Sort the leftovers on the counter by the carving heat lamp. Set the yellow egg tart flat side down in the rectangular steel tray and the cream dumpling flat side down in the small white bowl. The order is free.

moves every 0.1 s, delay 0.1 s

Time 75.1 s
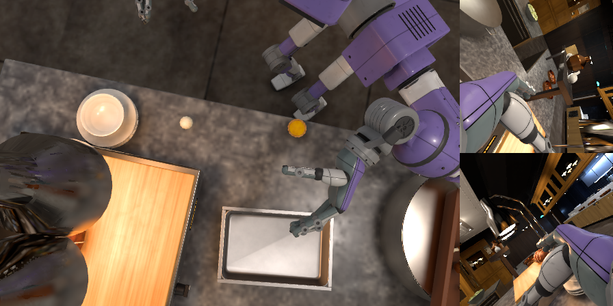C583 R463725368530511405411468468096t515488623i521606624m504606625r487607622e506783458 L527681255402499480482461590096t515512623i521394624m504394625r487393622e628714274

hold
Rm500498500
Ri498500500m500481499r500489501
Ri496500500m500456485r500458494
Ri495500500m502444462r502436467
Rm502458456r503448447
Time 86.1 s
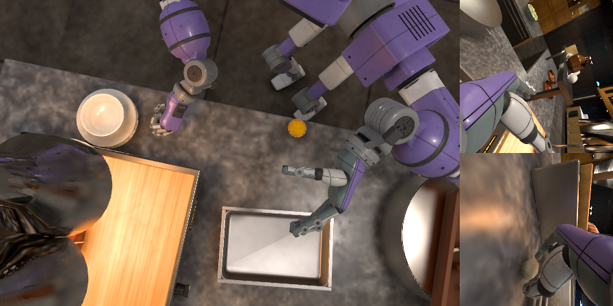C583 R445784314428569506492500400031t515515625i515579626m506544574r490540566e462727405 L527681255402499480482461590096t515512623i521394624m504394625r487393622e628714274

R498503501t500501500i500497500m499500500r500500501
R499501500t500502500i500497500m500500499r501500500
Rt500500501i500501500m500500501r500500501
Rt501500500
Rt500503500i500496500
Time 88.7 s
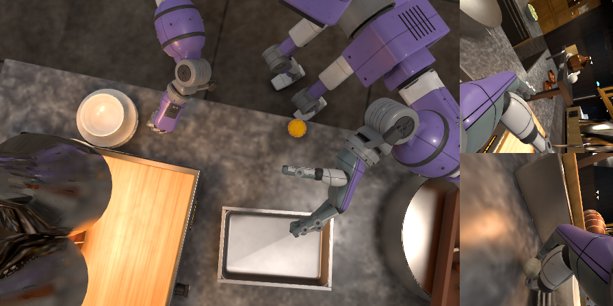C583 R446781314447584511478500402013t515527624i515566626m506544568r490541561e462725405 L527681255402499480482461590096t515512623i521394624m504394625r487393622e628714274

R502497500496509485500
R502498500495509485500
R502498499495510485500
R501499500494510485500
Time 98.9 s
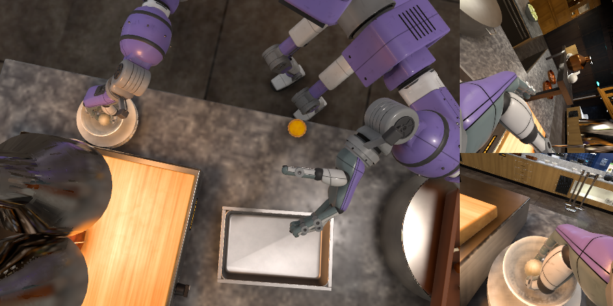C583 R410775315493594467402500521015t515526624i515568625m507544568r490542560e466735396 L527681255402499480482461590096t515512623i521394624m504394625r487393622e628714274

hold
hold
Rt501502500i500497500
R500499500t500499500i500499500
Ri500501500
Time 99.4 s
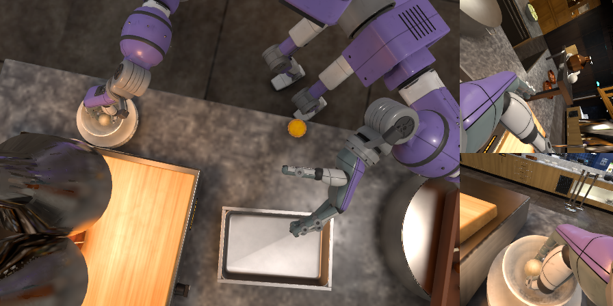C583 R411775315493594467402500521016t516525624i515569626m507544568r490542560e466735396 L527681255402499480482461590096t515512623i521394624m504394625r487393622e628714274

R500498500t500498500i500502500
R500498500t500498500i500503500
R500497500t500497500i500503500
R500493500t500492500i500508500m500500502r500499502
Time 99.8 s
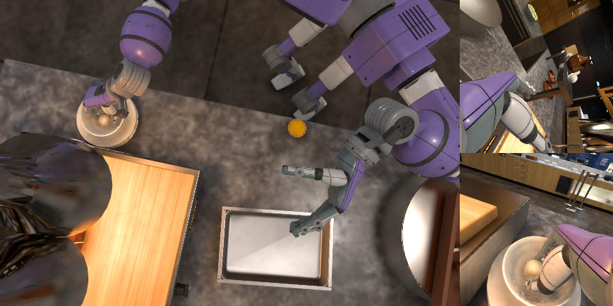C583 R411774315493594467402500521021t515522624i515572626m507544568r490542560e466735396 L527681255402499480482461590096t515512623i521394624m504394625r487393622e628714274

R500487500t500487500i500513500m500499504r500499504
R501477501498501500500t500483500i500516500m500499505r500499505
R502468503496501501500t499485500i500513500m500500504
R507466507492500502500r500500502
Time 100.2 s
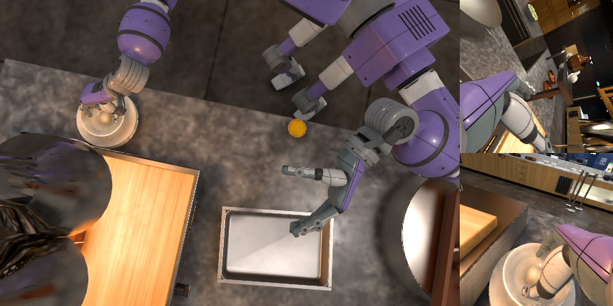C583 R411763315491592463402500522047t515505624i515590626m507543573r490540565e465731398 L527681255402499480482461590096t515512623i521394624m504394625r487393622e628714274

R513470512487499503500t500496500
R516475516484500503500
R517480517484500503500m500500501
R517483517484500503500
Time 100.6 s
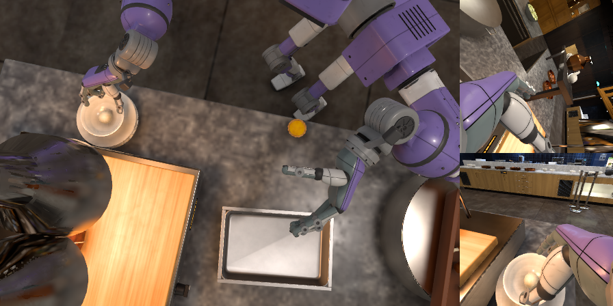C583 R417754320487583446402499522050t515502624i515591626m507544574r490540566e461733413 L527681255402499480482461590096t515512623i521394624m504394625r487393622e628714274

R518482517485500503500e499512534
R516484515488499502500
R514486512490499502500
R511488509493500501500
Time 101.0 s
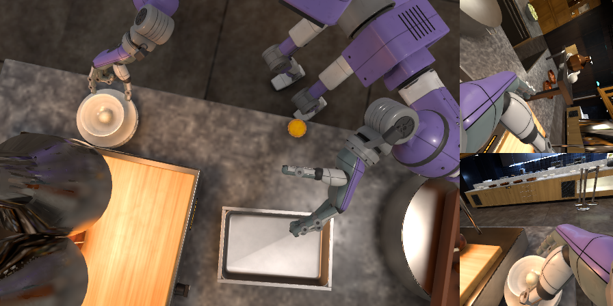C583 R424746326484570431402499522050t515502624i515591626m507544574r490540566e461736426 L527681255402499480482461590096t515512623i521394624m504394625r487393622e628714274

R508491507497500500500
R504494504499500500500
hold
hold
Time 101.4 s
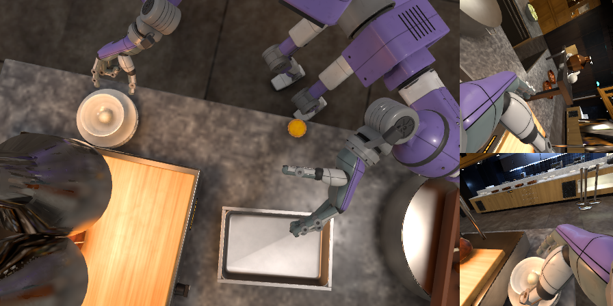C583 R426743328484568429402500522050t515502624i515591626m507544574r490540566e461736428 L527681255402499480482461590096t515512623i521394624m504394625r487393622e628714274

hold
R500499500 L500499500
R500494500e501495500 L500494500e501494501
R500487500e502489500 L501488500e502487501
R500482500e502483500 L501482501e503481502
